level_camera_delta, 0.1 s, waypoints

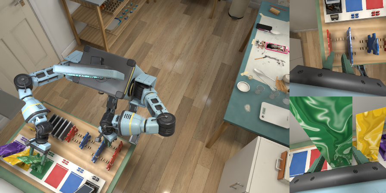R -661 1277 332, -34 67 -66, -90 -2 44, 81. L -235 1229 412, -13 95 -27, -72 10 69, 24. Base. Camera 1417, -1 86 51, 100 1 0

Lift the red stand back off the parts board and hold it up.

R500500501500499499490 L521513507511487497500 B500500500
